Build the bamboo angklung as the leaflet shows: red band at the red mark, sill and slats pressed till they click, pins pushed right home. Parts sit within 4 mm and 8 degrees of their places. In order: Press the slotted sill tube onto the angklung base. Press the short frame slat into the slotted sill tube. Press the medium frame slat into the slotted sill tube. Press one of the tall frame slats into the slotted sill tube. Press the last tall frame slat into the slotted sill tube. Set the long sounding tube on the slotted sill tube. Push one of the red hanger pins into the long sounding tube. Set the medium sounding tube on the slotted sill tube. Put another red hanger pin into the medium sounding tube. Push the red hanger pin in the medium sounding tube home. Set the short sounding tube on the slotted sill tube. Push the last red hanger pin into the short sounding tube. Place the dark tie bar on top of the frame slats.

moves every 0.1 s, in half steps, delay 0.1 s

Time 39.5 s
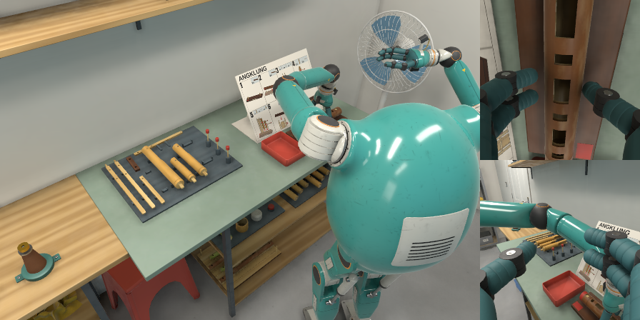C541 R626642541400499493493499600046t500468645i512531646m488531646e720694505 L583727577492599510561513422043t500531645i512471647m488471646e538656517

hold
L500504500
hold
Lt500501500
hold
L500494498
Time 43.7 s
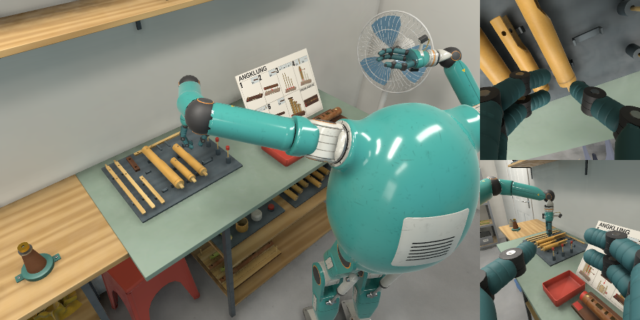C541 R626643541400499493493500600046t500468645i512531646m488531646e720694505 L452705506498600493597503524018t500518645i512483646m488483646e474630441

L412516440498476504500
L412520440498474504500
L414526444498474504500
L416534446496474506500
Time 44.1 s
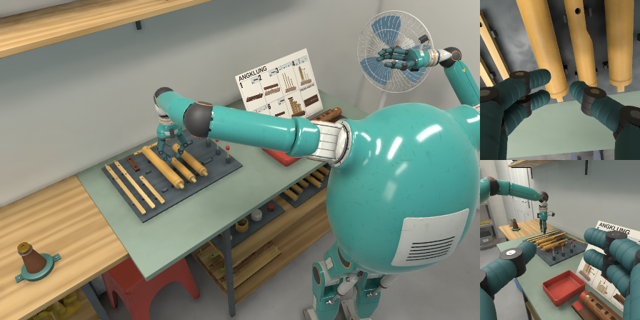C541 R626643541400499493493500600046t500468645i512531646m488531646e720694505 L433709492498600492591505542018t500518645i512483646m488483646e474630437

L420540450494476506500
L432540462494478504500
L444538472496480504500
L458532480496484506500
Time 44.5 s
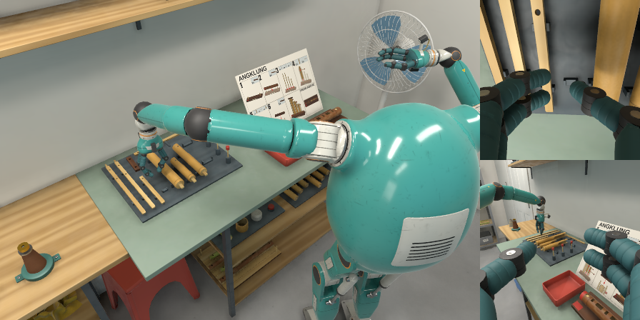C541 R626643541400499493493500600046t500468645i512531646m488531646e720694505 L417718482497599488581510557018t500518645i512483646m488483646e473637442

L472524488496490504500
L486512496498494502500
hold
L500500500
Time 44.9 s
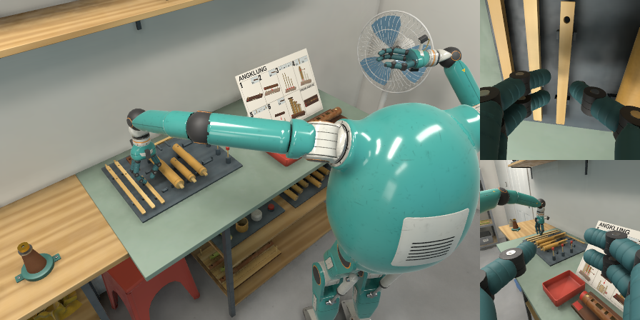C541 R625643541400499493493500600046t500468645i512531646m488531646e720694505 L411722480496599486577512563018t500518645i512483646m488483646e473644447

hold
hold
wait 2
L498498502
hold
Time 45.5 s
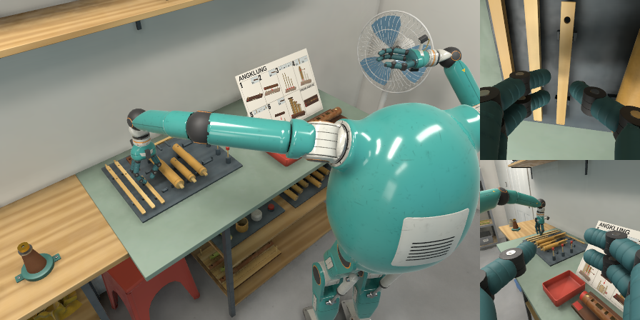C541 R626643541400499493493500600046t500468645i512531646m488531646e720694505 L411722480496599486577512563018t500518645i512483646m488483646e473643447

hold
hold
L502510500
L506522500
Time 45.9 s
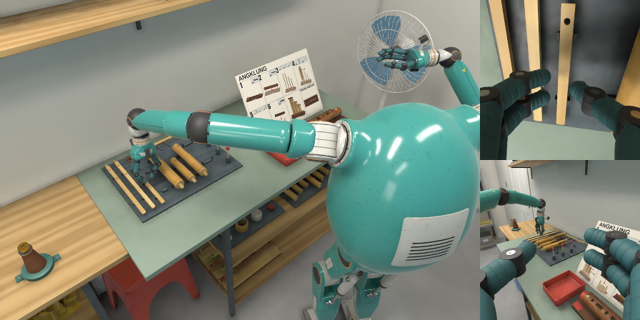C541 R626643541400499493493500600046t500468645i512531646m488531646e720694505 L411722480496599486577512563018t500518645i512483646m488483646e473644447

L506528500502500500500
L504528500
L502528500e500508508
L502528498
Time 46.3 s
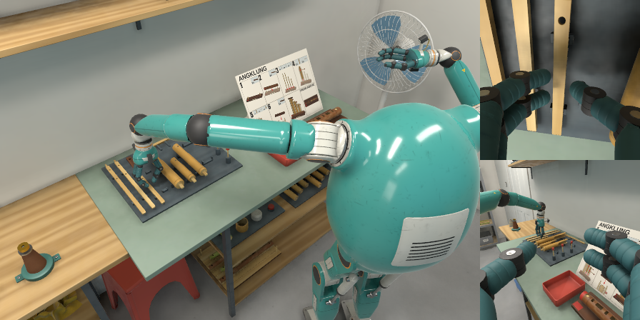C541 R626643541400499493493500600046t500468645i512531646m488531646e720694505 L412728480496599486577512563018t500518645i512483646m488483646e473646448

L500526498
L498522496
L500514496
hold
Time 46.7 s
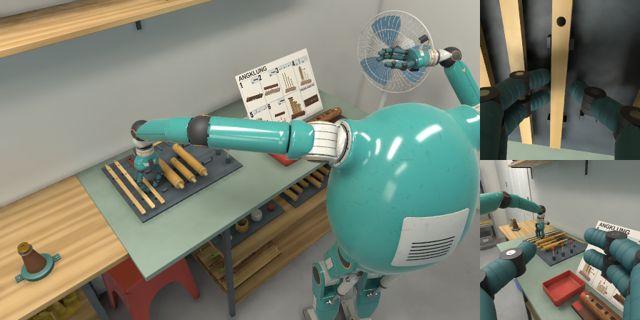C541 R626642541400499493493500600046t500468645i512531646m488531646e720694505 L412733480496599487577512563018t500518645i512483646m488483646e473648449

hold
Lt500495500i500504500m500504500
hold
Li500504500m500504500
Lt500495500i500499500m500499500
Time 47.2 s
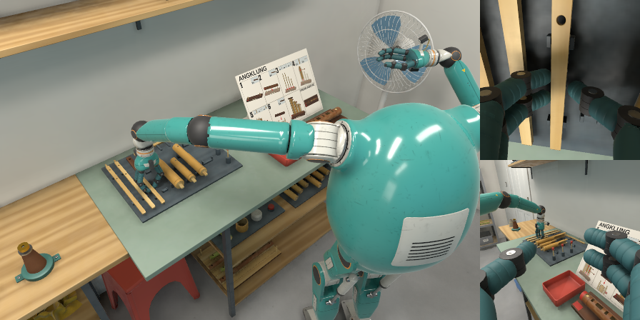C541 R626643541400499493493500600046t500468645i512531646m488531646e720694505 L412733480496599487577512563013t500515645i512485647m488485647e473648448

Lt500494498i500504499m500504499
Lt500483491i500514494m500514494
Lt500474484i500524489m500524489
Lt500472482i500525487m500525487
Li500525488m500525488
hold
Lt500473484
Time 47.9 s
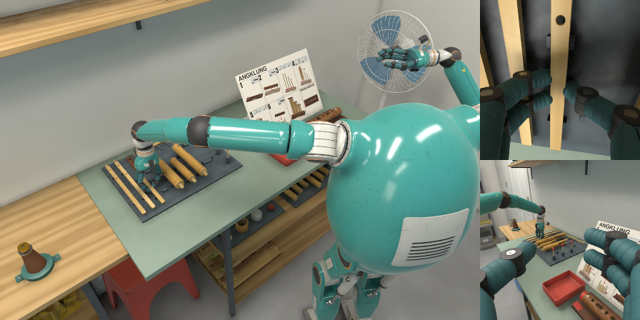C541 R626643541400499493493500600046t500468645i512531646m488531646e720694505 L412733480496599487577512563007t500511644i512486646m488486646e473648448

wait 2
L500488500
L500474502
L500468502
L504466504502502498500
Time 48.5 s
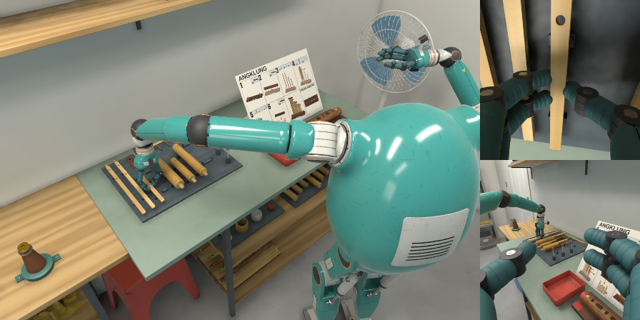C541 R625643541400499493493500600046t500468645i512531646m488531646e720694505 L412730480496599487577512563007t500511644i512486646m488486646e473646448

L510462512504506498500
L518454522506510498500
L530444530508512498500
L542434538512516498500
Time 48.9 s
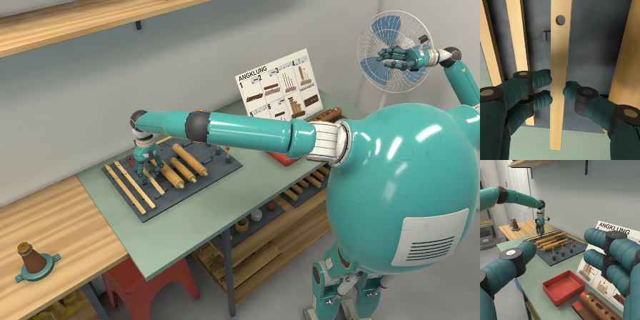C541 R625643541400499493493500600046t500468645i512531646m488531646e720694505 L415722482496599490580509560007t500511644i512486646m488486646e473641445

L552430546518522498500
L562432550520524496500
L570440554522526494500
L574446556524526494500
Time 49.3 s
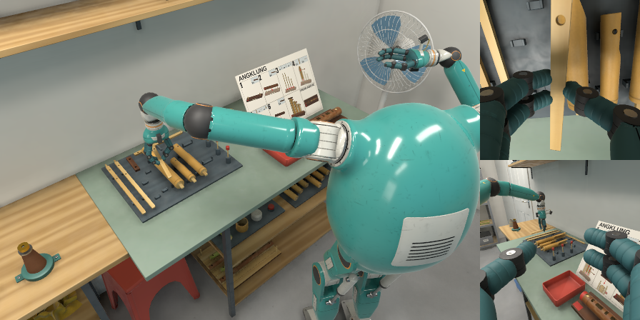C541 R626642541400499493493500600046t500468645i512531646m488531646e720694505 L426707492497600502588502548007t500511644i512486646m488486646e474630436

L576454556526526494500
L576460554526526494500
L578466554528526494500
L580470556528526494500
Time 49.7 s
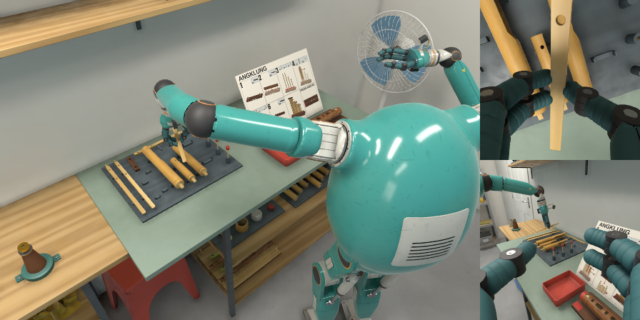C541 R626643541400499493493500600046t500468645i512531646m488531646e720694505 L442697505502598521595492529007t500511644i512486646m488486646e476624429

L580476554528524494500
L582480556528524492500
L584480556530524492500
L584482558530522492500
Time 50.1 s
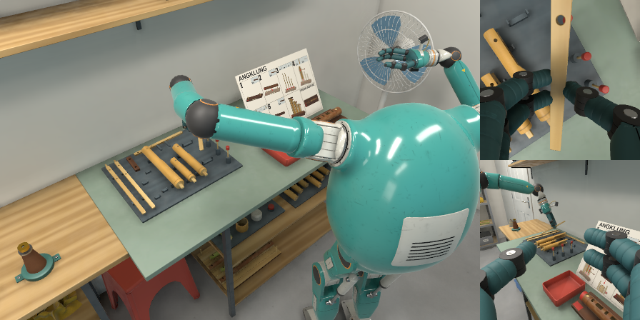C541 R626643541400499493493500600046t500468645i512531646m488531646e720694505 L460691518512591540598484507007t500511644i512486646m488486646e478622426

L584484558528522492500
L586488558528522490500
L588488558530520490500
L588490558528518490500
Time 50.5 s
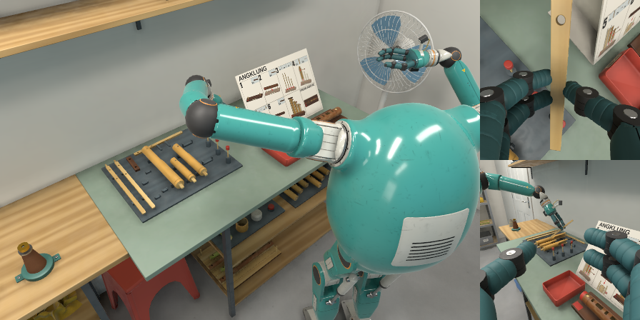C541 R626643541400499493493500600046t500468645i512531646m488531646e720694505 L479687531525579555597479486007t500511644i512486646m488486646e477623428

L588490556528516490500
L588490556528516488500
L590492557526514488500
L590494557524512488500e494522548
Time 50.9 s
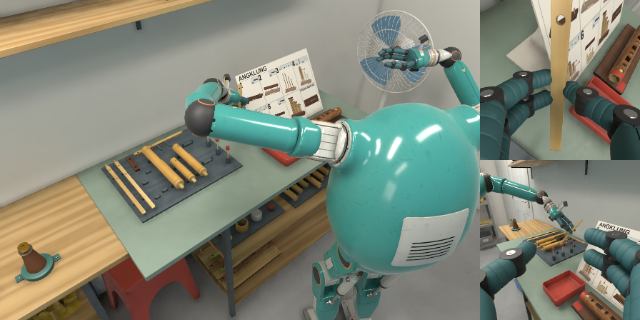C541 R626643541400499493493500600046t500468645i512531646m488531646e720694505 L502684546540562567591476467007t500511644i512486646m488486646e475628436

L592494555524512488500
L592494555524510488500
L592498551522508488500
L594496549522508486500
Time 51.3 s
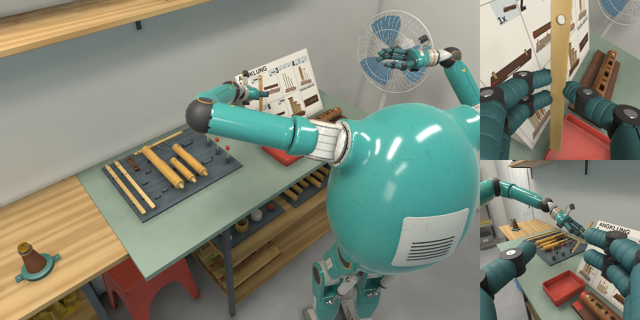C541 R626643541400499493493500600046t500468645i512531646m488531646e720694505 L519683557550547573587475457007t500511644i512486646m488486646e474633445

L596498549522506486500
L594500549520504488500
L596500547520504490500t500474485
L598502545520504488500
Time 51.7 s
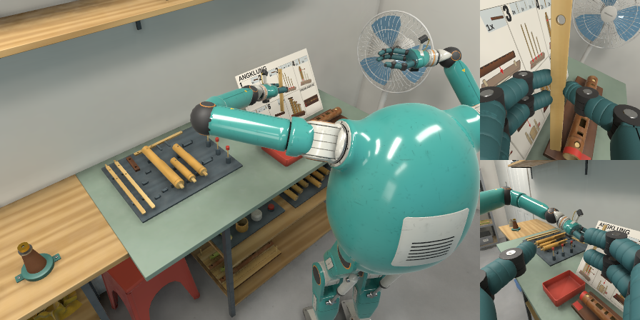C541 R625643541400499493493500600046t500468645i512531646m488531646e720694505 L541682568557530576582475448007t500511644i512486646m488486646e475644459

L600506541518502488500
L600508539518502490500
L602510537518502494500e546568568
L600516533516500496500e554568564
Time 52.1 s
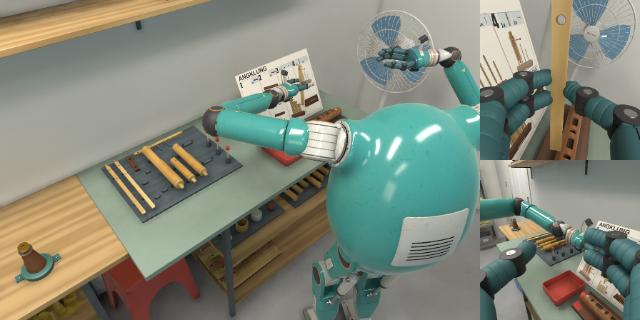C541 R625642541400500493493500600046t500468645i512531646m488531646e720694505 L563683577561515578578476443007t500511644i512486646m488486646e481659475

L600522529514502498500e560564560
L600528523514504500500e564562554
L598536517514506506500e564548552
L590540511514508512500e560532546
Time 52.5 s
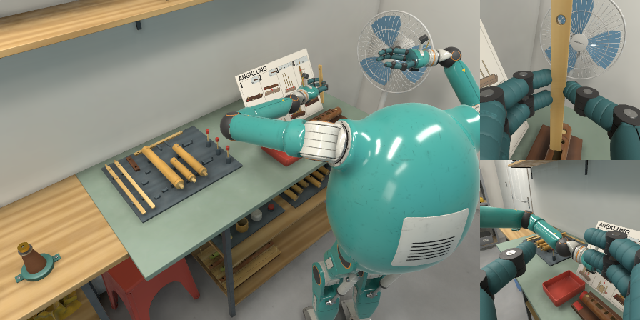C541 R626643541400499493493500600046t500468645i512531646m488531646e720694505 L585687584563505578577482439007t500511644i512486646m488486646e494673488

L574542502512510514500e548520534
L554540496508510516500e534514522
L534532494506510516500e520504514
L518522494504508512500e510496510
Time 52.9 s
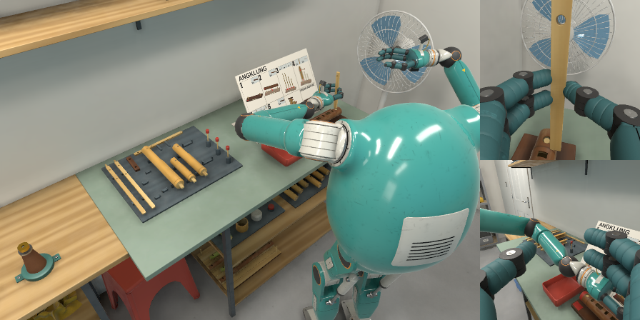C541 R626643541400499493493500600046t500468645i512531646m488531646e720694505 L603697585568505573573497432007t500511644i512486646m488486646e506679496

L508510496
L502506498
hold
hold
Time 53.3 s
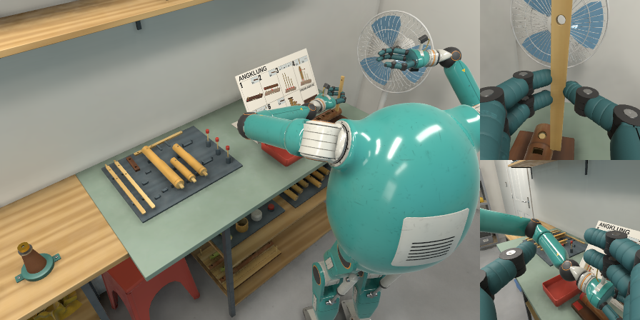C541 R626643541400499493493500600046t500468645i512531646m488531646e720694505 L604699584570507571571501430007t500511644i512486646m488486646e506679497

L492502512
L484506524500502502500
L482508526
L486506522
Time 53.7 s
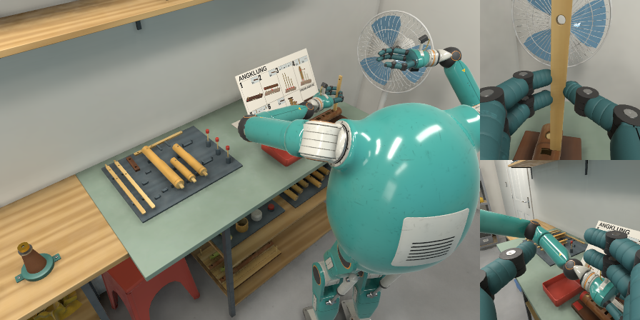C541 R626643541400499493493500600046t500468645i512531646m488531646e720694505 L602700587570508571571501429007t500511644i512486646m488486646e507681496

L492504512
hold
hold
L500506498
L500512498
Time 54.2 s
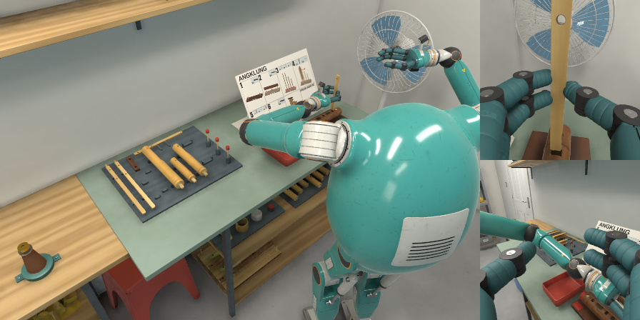C541 R626643541400499493493500600046t500468645i512531646m488531646e720694505 L601701590571508570571501429007t500511644i512486646m488486646e508684495

L500516498
L498514500
L498510500
L500502500
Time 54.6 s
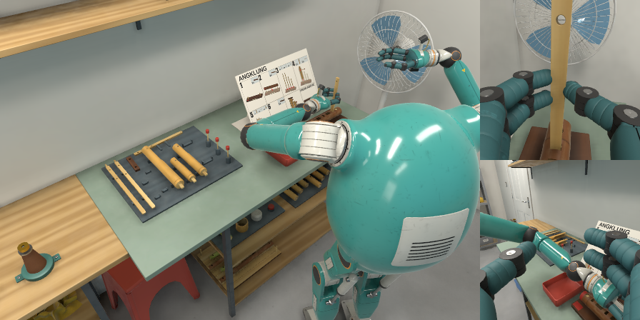C541 R626643541400499493493500600046t500468645i512531646m488531646e720694505 L600704589571508570571501429007t500511644i512486646m488486646e509688493

Li500525487m500525487
hold
L500502500
L500508500498500502500
L500516500
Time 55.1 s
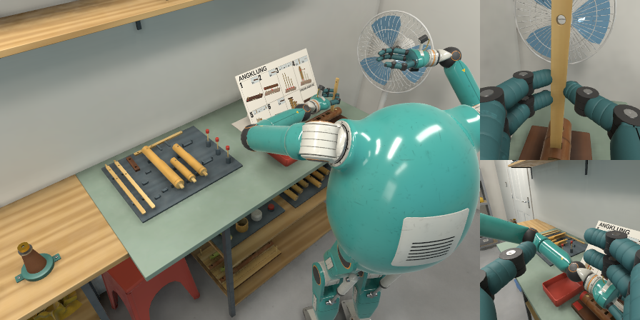C541 R626643541400499493493500600046t500468645i512531646m488531646e720694505 L600704589571508570571501429007t500511644i512487646m488487646e509689493

L500520500
L500524500
L500520500
L500522500
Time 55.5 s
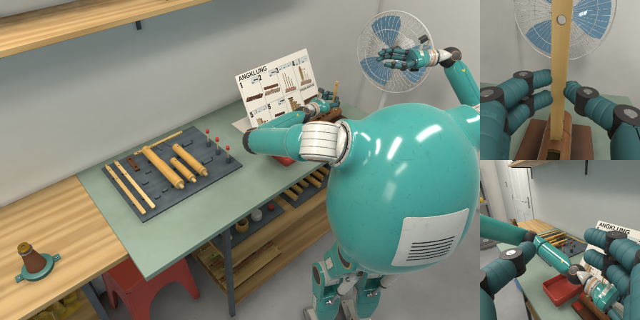C541 R626643541400499493493500600046t500468645i512531646m488531646e720694505 L601709589570509570571501429007t500511644i512487646m488487646e511693492

L500522500
L498522500
hold
L498522498
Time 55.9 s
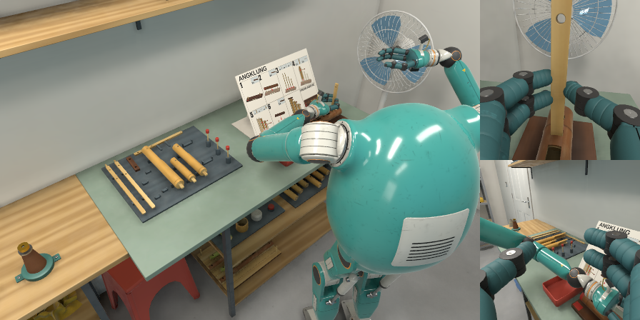C541 R626642541400499493493500600046t500468645i512531646m488531646e720694505 L601711589571508570571501429007t500511644i512487646m488487646e515699488

hold
hold
L498510500t500478488i500518492m500518492
L498502500t500492497i500506498m500506498
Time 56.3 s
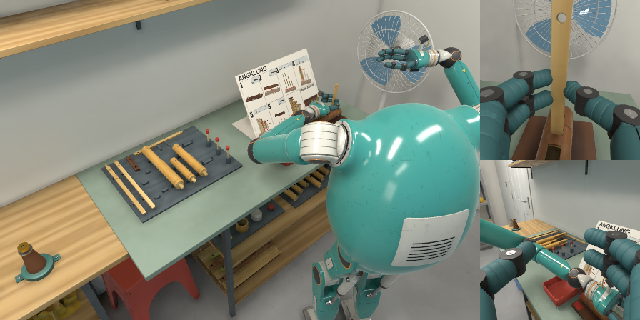C541 R626643541400499493493500600046t500468645i512531646m488531646e720694505 L601711589571508570571501429007t500511644i512487646m488487646e515700488

L498502500t500501500i500499500m500499500
L498502500t500502500i500498500m500498500
Lt500503500i500497500m500497500
hold
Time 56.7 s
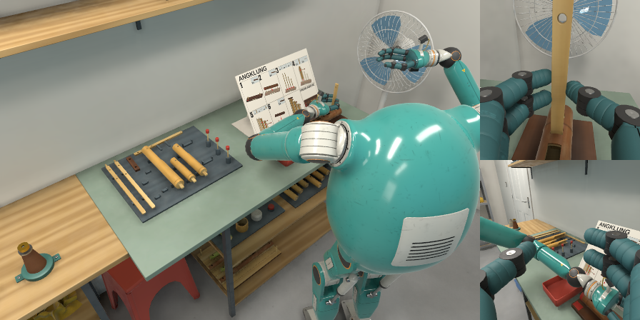C541 R626643541400499493493500600046t500468645i512531646m488531646e720694505 L601711589570509570571501429012t500514645i512485646m488485646e513697490

hold
Li500500499m500501500
Li500501500m500501500
Rt500494502i500506502m500506502
Rt500483504i500520504m500520504
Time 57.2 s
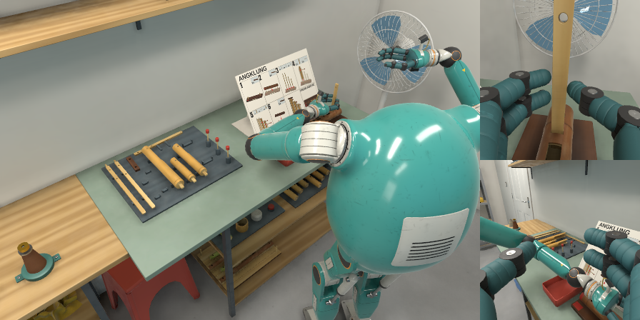C541 R626642541400499493493500600046t500468645i512531646m488531646e720694505 L600711589570509570571501429015t500516645i512484646m488484646e513697490

Rt500466502i500532502m500532502
Rt500466499i500533499m500533499
Rt500472496i500525496m500525496
Ri500515497m500515497
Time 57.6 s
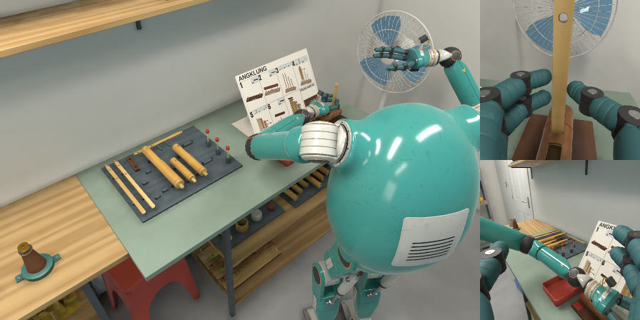C541 R626642541400499493493500600118t500431647i512566648m488566648e720694505 L600711589570509570571501429014t500516645i512484646m488484646e513697490

hold
hold
hold
R510508506500502496500t500505500i500496500m500496500 L488498486500498498500t500502500i500499500m500499500
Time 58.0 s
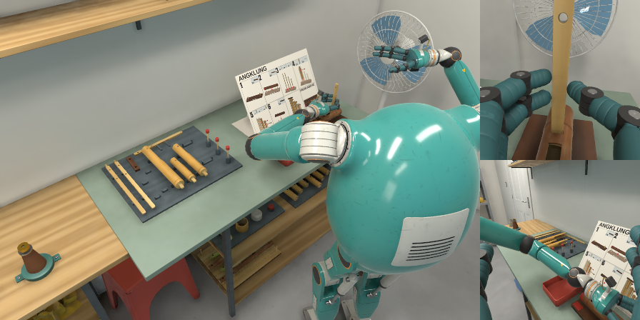C541 R626642541400499493493500600126t500425645i512574647m488574647e720694505 L601711589570509570571501429014t500516645i512484646m488484646e513697490

R518514512498504492500t500513500i500488500m500488500 L476496474t500503500
R520514514498504490500 L474492472498496492500i500498500
R518514512498504490500t500510499i500490499m500490499 L482486476496492486500m500499500
Rt500507500i500490500m500490500 L486480476492488480500
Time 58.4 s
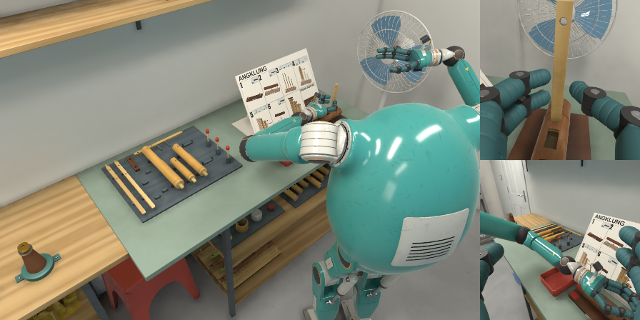C541 R629645544400505496496501600109t500437646i512563647m488563647e722692504 L596710584569507572573497431018t500518645i512483646m488483646e508696486

R504504502t500506500i500489500m500489500 L488476478490486474500
Rt500505500i500488500m500488500 L486476478486486470500
Rt500506500i500489500m500489500 L486476480484486470500
Rt500507500i500489496m500489496 L486476482486486470500
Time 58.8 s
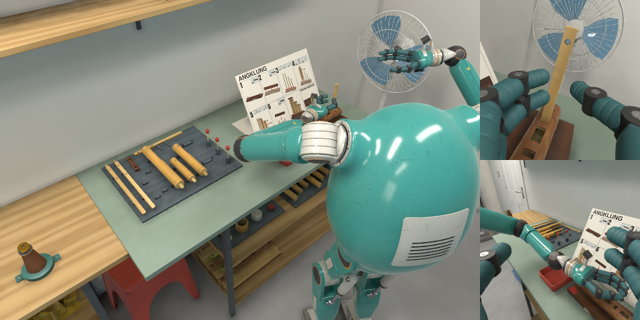C541 R630646544400507497497501600089t500444646i512550647m488550647e723692503 L593704580562500579577476440019t500519645i512482646m488483646e503693484

Rt500508500i500488491m500488491 L488480482484486470500
Rt500508500i500487485m500487485 L486478486484486470500
Rt500509496i500489487m500489487 L484478488484486470500
Rt500509493i500490492m500490492 L484480488482486470500
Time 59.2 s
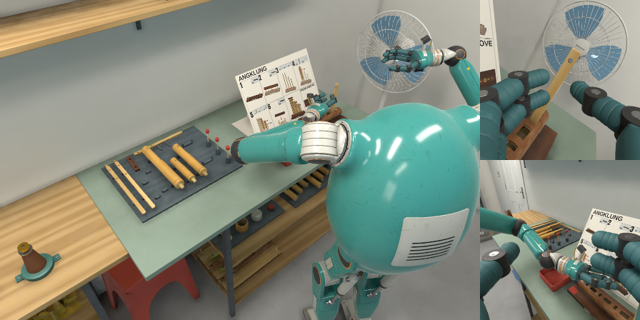C541 R630646544400507497497501600065t500453646i512534636m488534636e723692503 L590699576552497585574452453019t500519645i512482646m488483646e500693481

Rt500509490i500490497m500490497 L486480488482488470500
Rt500512487i500489499m500489499 L486482490482488470500
Rt500511490i500495500m500495500 L484484492482488470500
Rt500509494i500495500m500495500 L482484492482488470500
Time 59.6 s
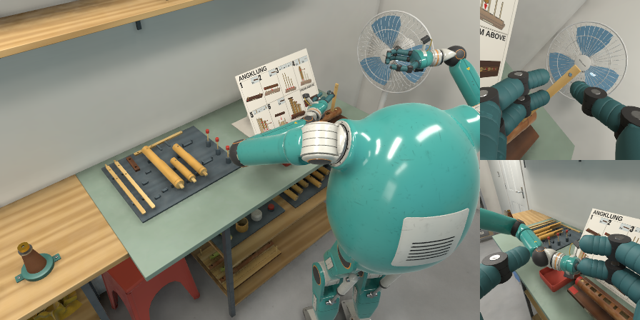C541 R630646544400507497497501600039t500466633i512523631m488523631e723692503 L586695574543498590565431468019t500519645i512482646m488483646e499694479

Rt500506498i500497500m500497500 L482486492480488470500
Rt500505500 L482486492480488472500
Rt500506500 L482486492480490472500
Rt500504499i500499499m500499499 L482488492480490470500
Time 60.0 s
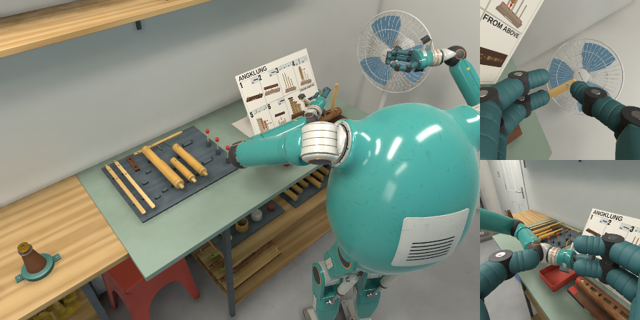C541 R630646544400507497497501600028t500474630i512519631m488519631e723692503 L582692572535503593549414484019t500519645i512482646m488483646e498695477

Rt500509496i500495497m500495497 L482488492480490470500
Rt500501500i500499500m500499500 L482488492480490472500
Rt500506498i500495498m500495498 L482490494480490472500
Rt500500502i500502502m500502502 L482492492480490472500
